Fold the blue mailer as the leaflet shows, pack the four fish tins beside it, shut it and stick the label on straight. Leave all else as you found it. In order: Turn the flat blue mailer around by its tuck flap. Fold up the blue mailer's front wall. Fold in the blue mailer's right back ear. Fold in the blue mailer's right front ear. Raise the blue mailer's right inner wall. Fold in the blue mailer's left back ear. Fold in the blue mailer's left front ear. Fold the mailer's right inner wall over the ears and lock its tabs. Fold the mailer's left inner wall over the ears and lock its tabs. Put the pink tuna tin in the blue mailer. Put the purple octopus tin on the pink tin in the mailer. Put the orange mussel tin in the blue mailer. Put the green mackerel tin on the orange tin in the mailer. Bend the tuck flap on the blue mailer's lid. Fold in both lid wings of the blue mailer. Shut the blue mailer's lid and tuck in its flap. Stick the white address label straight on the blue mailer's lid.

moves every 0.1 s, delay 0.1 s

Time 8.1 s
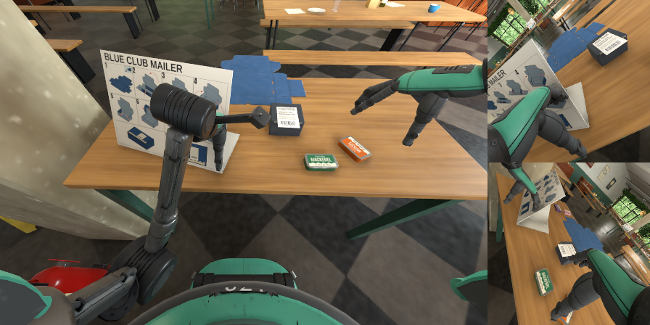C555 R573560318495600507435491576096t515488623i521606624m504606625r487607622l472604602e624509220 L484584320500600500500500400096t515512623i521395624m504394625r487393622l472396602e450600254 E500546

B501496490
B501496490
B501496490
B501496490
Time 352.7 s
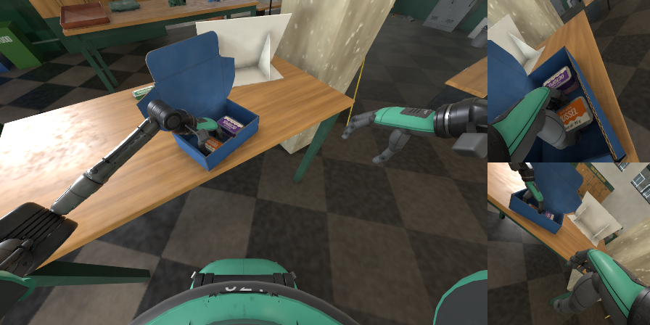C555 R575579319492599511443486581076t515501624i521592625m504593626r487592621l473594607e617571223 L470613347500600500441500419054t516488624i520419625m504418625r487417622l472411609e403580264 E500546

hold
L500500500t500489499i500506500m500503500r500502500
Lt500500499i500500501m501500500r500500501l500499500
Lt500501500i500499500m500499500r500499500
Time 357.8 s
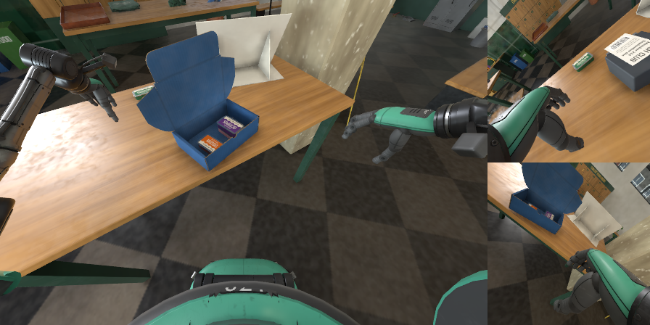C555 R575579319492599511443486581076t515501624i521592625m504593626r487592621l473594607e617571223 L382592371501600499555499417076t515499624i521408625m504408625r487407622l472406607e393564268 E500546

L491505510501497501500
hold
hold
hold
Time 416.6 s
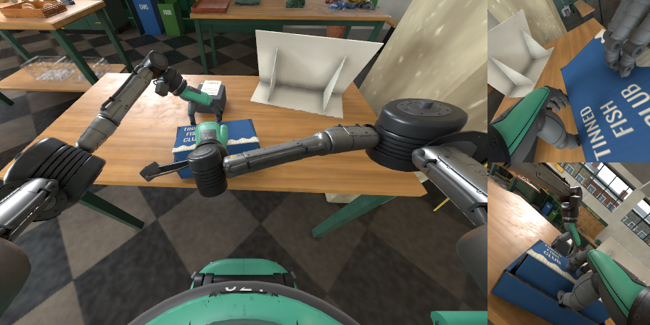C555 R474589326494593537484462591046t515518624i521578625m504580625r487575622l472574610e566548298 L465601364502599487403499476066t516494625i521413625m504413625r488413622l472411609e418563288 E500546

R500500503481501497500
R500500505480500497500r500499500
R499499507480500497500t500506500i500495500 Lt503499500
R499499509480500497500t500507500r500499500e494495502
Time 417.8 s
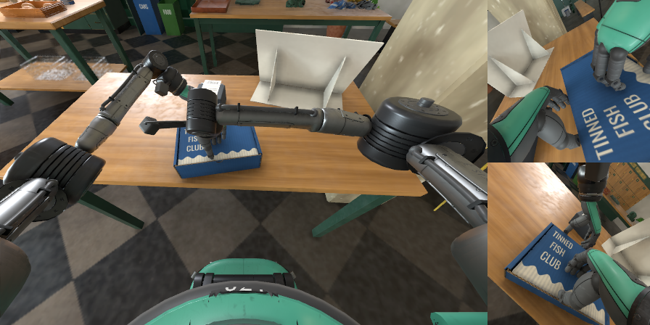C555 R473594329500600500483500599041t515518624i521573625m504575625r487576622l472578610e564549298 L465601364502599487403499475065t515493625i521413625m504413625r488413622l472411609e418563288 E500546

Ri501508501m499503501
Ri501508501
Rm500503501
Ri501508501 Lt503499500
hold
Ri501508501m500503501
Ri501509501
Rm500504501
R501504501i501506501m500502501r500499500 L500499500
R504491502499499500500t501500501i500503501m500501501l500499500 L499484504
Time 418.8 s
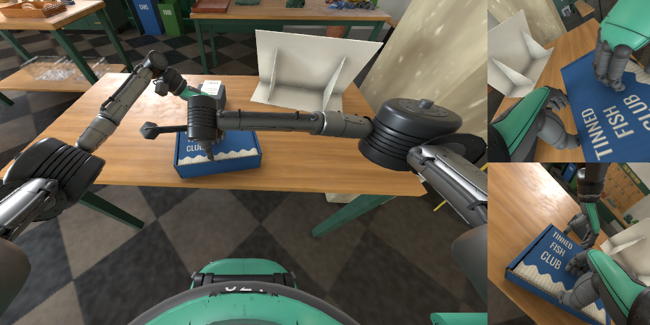C555 R473594329500600501483499599043t515518624i521576625m504576625r487577622l472579610e564549298 L465601364502599487403499475065t515493625i521413625m504413625r488413622l472411609e418563288 E500546

R508474504499498500500m500500501 L498465507e500481508
R519463508500494500500i500499500m500499500 L492452504501497500500e490480504
R530465510500490500500i500497500 L484454494502492500500t498500500e477489493
R537472513500488500500t500500499m500499499 L474462483504487499500
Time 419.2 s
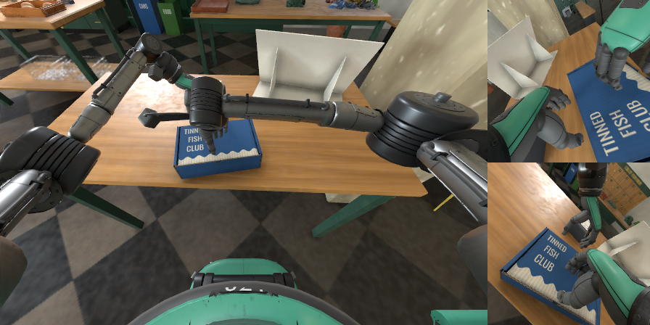C555 R478585331500600500478500598044t516518625i521578626m504576626r487576622l472578610e572544297 L463588365503599487404499473064t518493625i521413625m504413625r488413622l472411609e414557288 E500546

R538473514500487500500 L467469475505483499500t498501500
R539475514499487500500 L463476470505481499500
R540474515499487500500e538487484 L463477469505480499500
R540474515500487500500 L464477468505480499500
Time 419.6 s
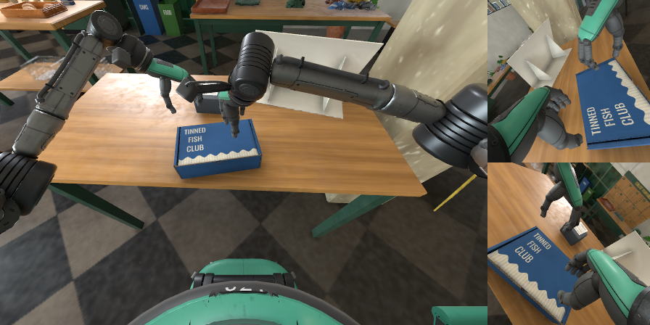C555 R494575337500600500461500592043t516518624i521576626m504576625r487576622l472578610e588540292 L450576355506600496413503451065t516493625i521413625m504413625r488413622l472411609e396560274 E500546

R539475515500487500500 L463476468504480500500
R528483510500491500500 L463476468504481500500
L464477470504481499500
R501499501500499500500 L475484479503487499500
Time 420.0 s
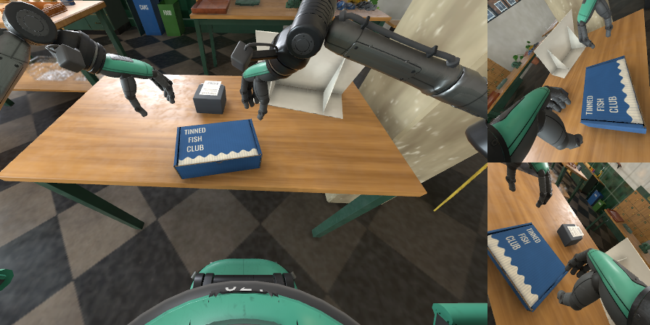C555 R507567342500600500448500585043t516518624i521576626m504576625r487576622l472578610e596537287 L436567343506600505429507430065t516493625i521413625m504413625r488413622l472411609e380555255 E500546

R499500500 L488493490
hold
hold
hold
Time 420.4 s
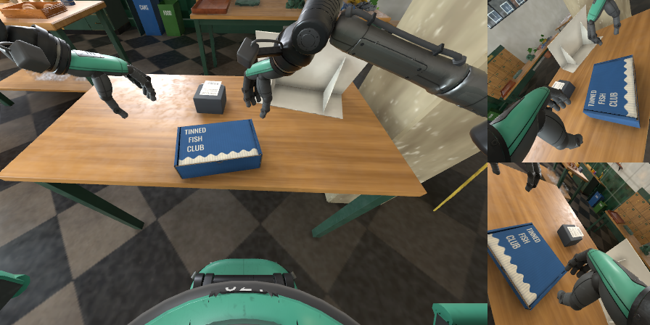C555 R507567342500600500447500585043t516518624i521576626m504576625r487576622l472578610e596538287 L431564339506600507436509424065t516493625i521413625m504413625r488413622l472411609e378552250 E500546

hold
hold
B502501504
B508504513
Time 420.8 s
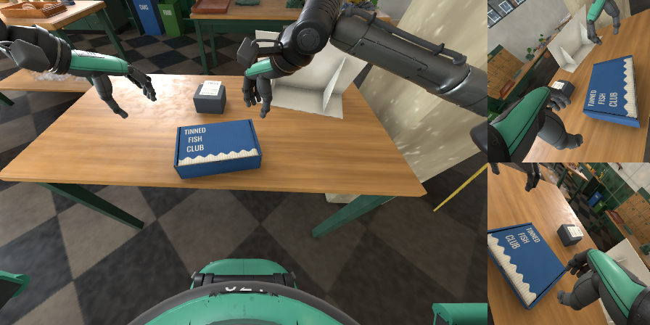C555 R507567342500600500447500585043t516518624i521576626m504576625r487576622l472578610e596538288 L431564339506600507435509424065t516493625i521413625m504413625r488413622l472411609e378552250 E500546

L500500501 B515507524
B522510535
B528513544
B533516553
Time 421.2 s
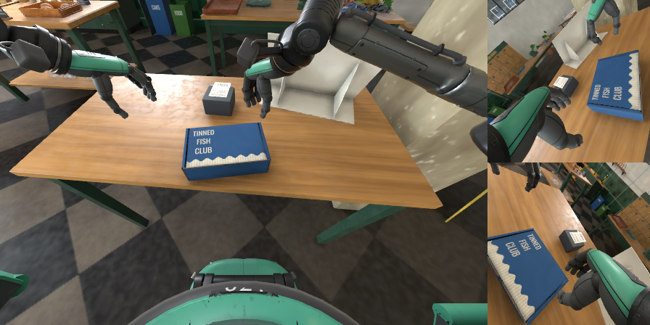C555 R507567342500600500447500585043t516518624i521576626m504576625r487576622l472578610e594538291 L431564339506600507435509424065t516493625i521413625m504413625r488413622l472411609e376552250 E500546

B536518559
B538519563
B539520565
B539520565
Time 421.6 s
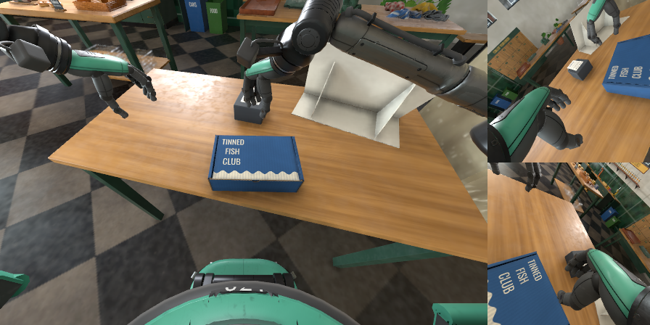C555 R507567342500600500447500585043t516518624i521576626m504576625r487576622l472578610e594538292 L431564339506600507435509424065t516493625i521413625m504413625r488413622l472411609e376552250 E500546

B537519562
B534517556
B530514550
B526512541
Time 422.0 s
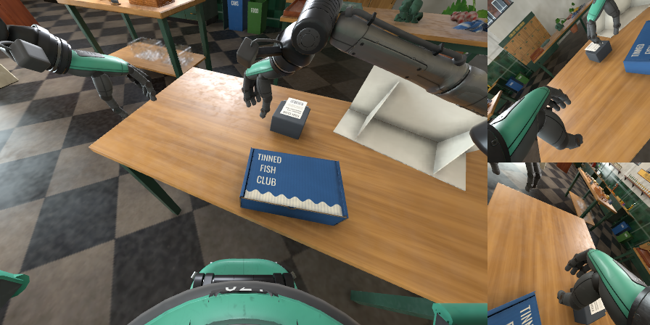C555 R507567342500600500447500585043t516518624i521576626m504576625r487576622l472578610e597537287 L431564339506600507435509424065t516493625i521413625m504413625r488413622l472411609e378552250 E500546

B519509531
B512506519
B505502509
hold
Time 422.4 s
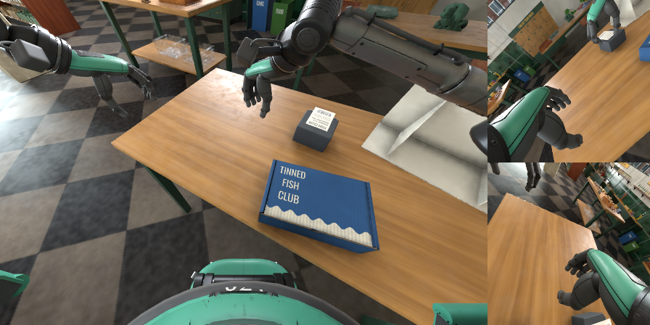C555 R507567342500600500447500585043t516518624i521576626m504576625r487576622l472578610e597537287 L431565339506600506435509424065t516493625i521413625m504413625r488413622l472411609e378552250 E500546

hold
hold
hold
hold
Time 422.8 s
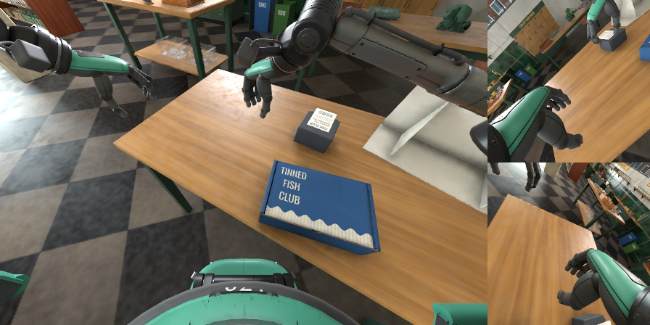C555 R507567342500600500447500585043t516518624i521576626m504576625r487576622l472578610e596538287 L431564339506600507435509424065t516493625i521413625m504413625r488413622l472411609e378552251 E500546

hold
hold
R519501509497508500500
R537503520494517500500
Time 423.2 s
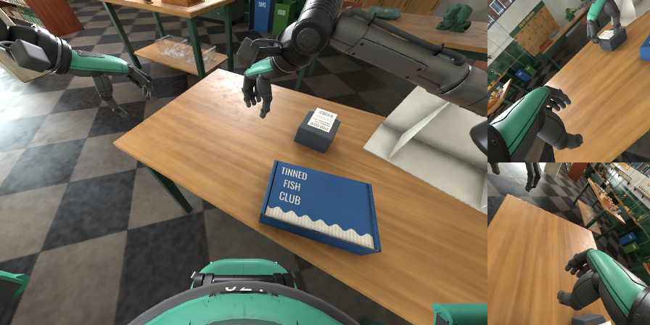C555 R507567342500600500448500585043t516518624i521576626m504576625r487576622l472578610e597538287 L431564339506600507435509424065t516493625i521413625m504413625r488413622l472411609e378552250 E500546

R549503527492522500500
R548503526492522500500
R548503526492522500500
R548503525492522500500e505495496
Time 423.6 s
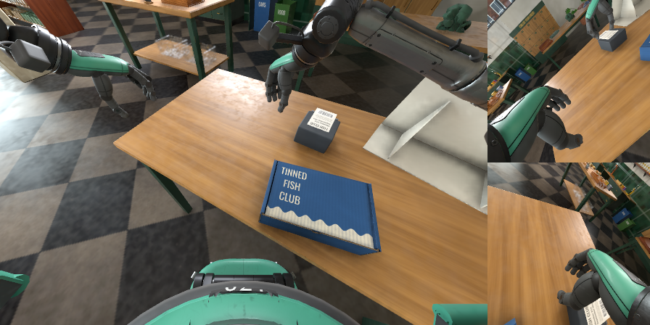C555 R525568352498599489475510596043t516518624i521576626m504576625r487576622l472578610e601537284 L431564339506600507435509424065t516493625i521413625m504413625r488413622l472411609e378552250 E500546

R548503525492522500500e503494498
R548503525493522499500
R548505525492522499500
R548503526492522499500
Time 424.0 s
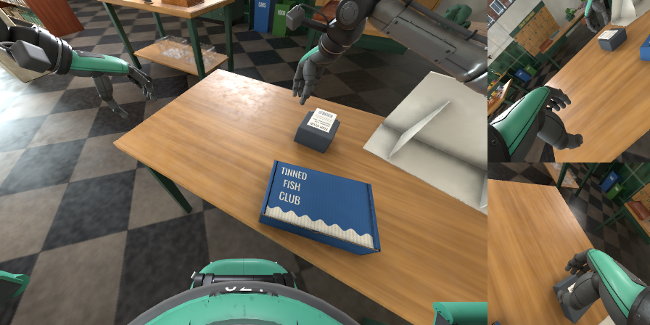C555 R544569362493598479505521598043t516518624i521576626m504576625r487576622l472578610e601536284 L431564339506600507435509424065t516493625i521413625m504413625r488413622l472411609e378552250 E500546

R548503526492522500500
R548503525493522500500
R547505525493521500500
R545509524492520500500
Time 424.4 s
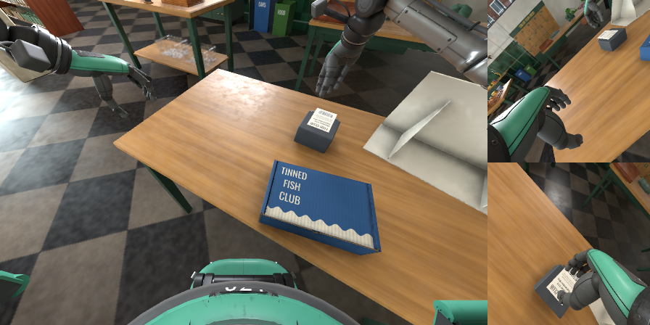C555 R563571372485595471533532589043t516518624i521576626m504576625r487576622l472578610e596534288 L431564339506600507435509424065t516493625i521413625m504413625r488413622l472411609e378552250 E500546

R535523519492516500500
R523534512493510501500
R510528505496504501500
R503512502
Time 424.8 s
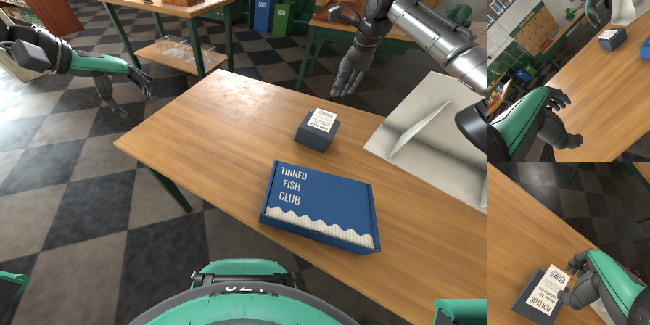C555 R576580378477591464549542576043t516518624i521576626m504576625r487576622l472578610e588536292 L431564339506600507435509424065t516493625i521413625m504413625r488413622l472411609e378552250 E500546

hold
hold
hold
hold
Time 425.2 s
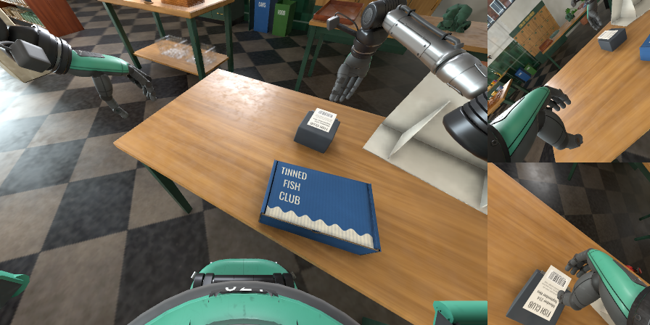C555 R576582378477591464549542576043t516518624i521576626m504576625r487576622l472578610e588536292 L431564339506600507435509424065t516493625i521413625m504413625r488413622l472411609e378552250 E500546

hold
R500501501
hold
hold
hold
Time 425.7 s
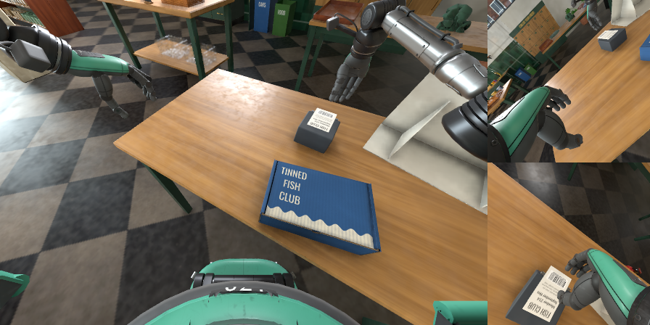C555 R576582379477591464549542576043t516518624i521576626m504576625r487576622l472578610e588536293 L431564339506600507435509424065t516493625i521413625m504413625r488413622l472411609e378552250 E500546

R500509501
R500519502500501500500e498503501
R500525502e497506502
R501524502
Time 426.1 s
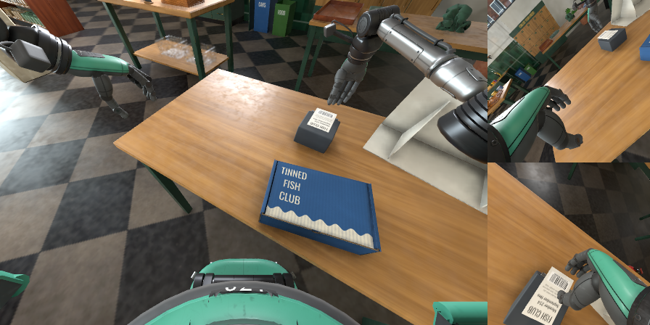C555 R576588379477591465549542576043t516518624i521576626m504576625r487576622l472578610e587537293 L431564339506600507435509424065t516493625i521413625m504413625r488413622l472411609e378552250 E500546

R501525501
R500524500
R500515500
R500506500
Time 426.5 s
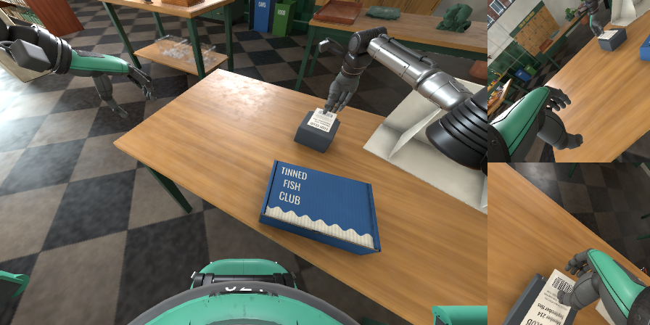C555 R576597380477590464549543576043t516518624i521576626m504576625r487576622l472578610e586541293 L431564339506600507435509424065t516493625i521413625m504413625r488413622l472411609e378552250 E500546

hold
hold
hold
R500498499t499502500i500495499m500498500r500497500l500499500
R499498498t499504500i500493499m500495500r500495500l500497500
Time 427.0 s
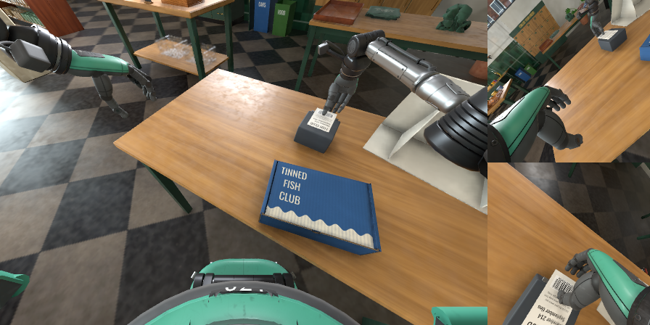C555 R576597380477591465549542576042t515518624i521575626m504575625r487575622l472578610e586541293 L431564339506600507435509424065t516493625i521413625m504413625r488413622l472411609e378552250 E500546

R499497497r500495500
R499497497t500504500i500496500m500495500r500495500l500497500
R499497497t500503500i500496500m500495500r500495500l500496500
R498497498t500503500m500495500r500495500
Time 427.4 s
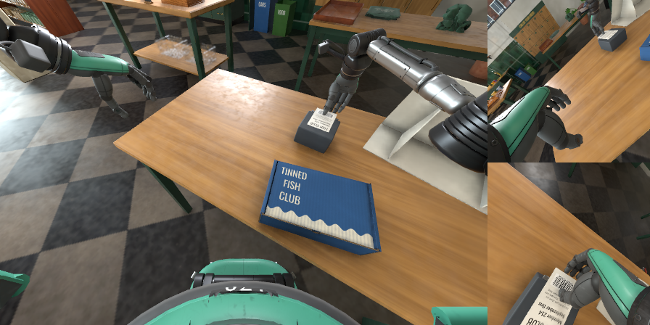C555 R575596379477591465549542576030t515523624i521568625m504569625r487569622l472573610e588541292 L431564339506600507435509424065t516493625i521413625m504413625r488413622l472411609e378552250 E500546

R498497498t500503500i500496500m500495500r500494500l500495500
R498497498t500504500i500496500m500495500r500494500l501495500
R499497498t500504500i500496500m500495500r500494500l501494500
R499497498t500504500i500496500m500495500r500494500l500494499
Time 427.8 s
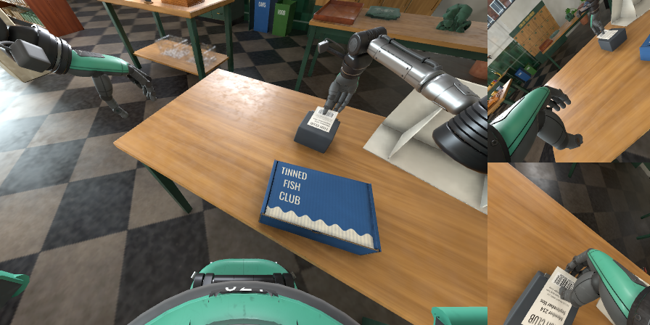C555 R575595378477591465549542576021t515527624i521563625m504562625r487561622l473567610e589541292 L431564339506600507435509424065t516493625i521413625m504413625r488413622l472411609e378552250 E500546

R499497498t500504500i500496500m500495500r500494500l500494499
R499497498t500504500i500496500m500495500r500494500l500494500
R499497497t500504500i500496500m500495500r500494500
R498497497t500504500i500496500m500495500r500495500l500495500
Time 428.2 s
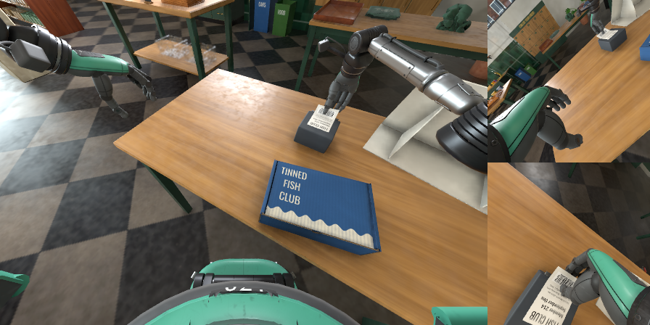C555 R574594377477591465549542576010t515532624i521558625m504556625r487554622l473560609e590541291 L431564339506600507435509424065t516493625i521413625m504413625r488413622l472411609e378552250 E500546

Rt500505500i500496500m500495500l500495500
Rt500505500i500495500m500496500l500495500
Rt500505500i500495500l500496500
Rt500505500
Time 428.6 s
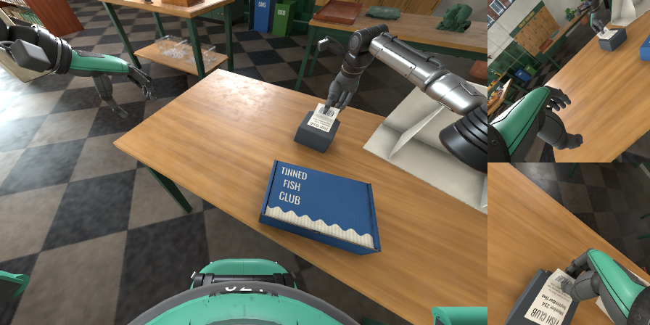C555 R574594377477591465549542576001t515536624i521553625m504551625r487551622l472555609e590541291 L431564339506600507435509424065t516493625i521413625m504413625r488413622l472411609e378552250 E500546

Rt500502499i500499499r500498500l500497500
Rt501508497i499497498m500497498r500496500l500496500
Rt501514494i499494497m500495497l500496500
Rt502516494i499493497
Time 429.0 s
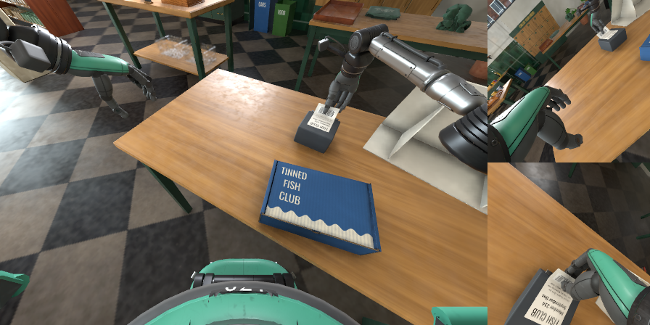C555 R574594377477591465549542576000t515539624i521551624m504551625r487548622l472550609e590541291 L431564339506600507435509424065t516493625i521413625m504413625r488413622l472411609e378552250 E500546

Rm501495498
R500494499503500497500i500493497
R497486495510500493500
R493477489515500490500
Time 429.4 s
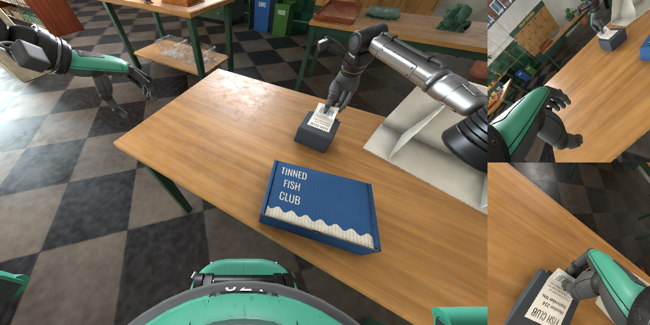C555 R574592376479592467550539577000t515539624i521551624m504551625r487547622l472549609e591541290 L431564339506600507435509424065t516493625i521413625m504413625r488413622l472411609e378552250 E500546

R490472484516500490500t501514495
R489470483515500490500
R488470483514500491500
R488471483511500492500e514489488
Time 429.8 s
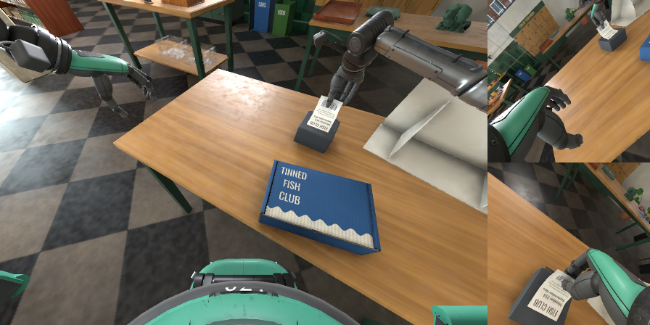C555 R570580371494599491554511583000t515540624i521551624m504551625r487547622l472549609e604538281 L431564339506600507435509424065t516493625i521413625m504413625r488413622l472411609e378552250 E500546

R490470484509500494500
R492468487505500496500
R494467490
R496473494500499500500
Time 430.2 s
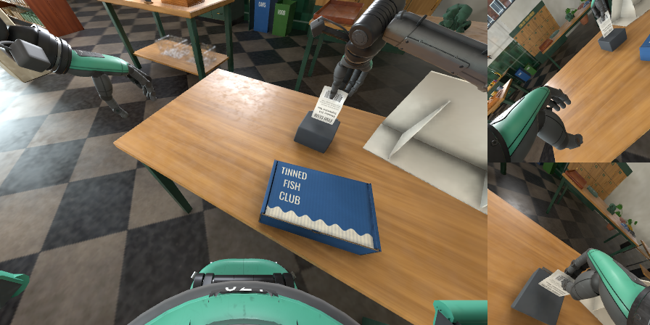C555 R567568366500600500555500584000t515540624i521551624m504551625r487547622l472549609e607534279 L431564339506600507435509424065t516493625i521413625m504413625r488413622l472411609e378552250 E500546

R498486497
hold
R500500500
hold
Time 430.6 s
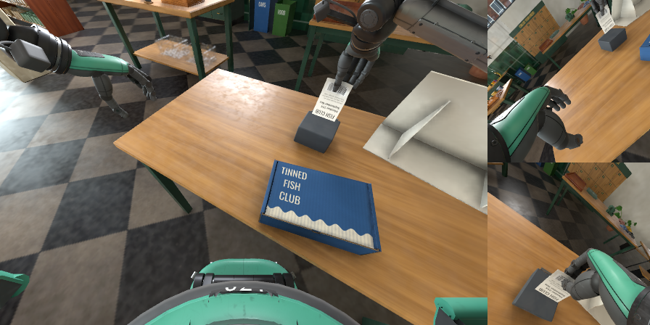C555 R567564365500600500554500584000t515540624i521551624m504551625r487547622l472549609e607533278 L431564339506600507435509424065t516493625i521413625m504413625r488413622l472411609e378552250 E500546

hold
B492498492
Rm500494497 B479494478
B464489462
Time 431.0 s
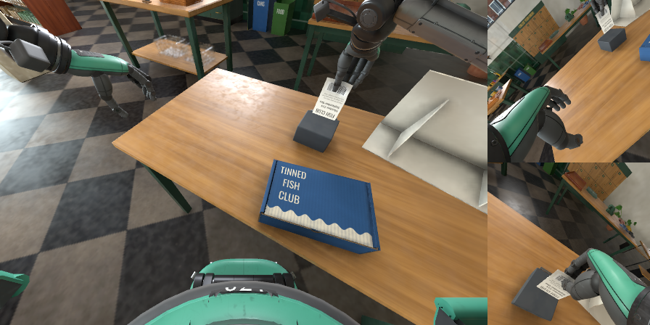C555 R567565364500600499554501584000t515540624i521551624m504551625r487547622l472549609e608533277 L432565339506600506435509424065t516493625i521413625m504413625r488413622l472411609e379552248 E500546

B452486451
B443484442
B439484438
B441484439
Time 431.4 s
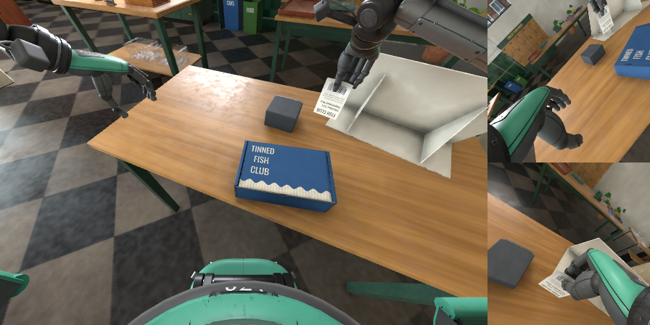C555 R566564365500600500554500584000t515540624i521551624m504550625r487547622l472549609e606533279 L431564339506600507435509424065t516493625i521413625m504413625r488413622l472411609e377552251 E500546

B448486446
B459488457
B472492471
hold
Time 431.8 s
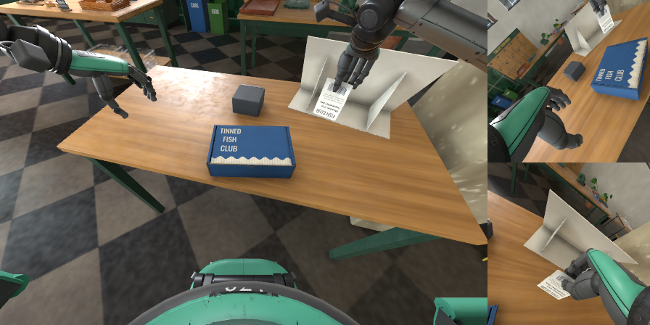C554 R566564365499600500554500584000t515540624i521551624m504550625r487547622l472549609e607533280 L431564340506600507435509424065t516493625i521413625m504413625r488413622l472411609e377552252 E500546

hold
hold
hold
hold
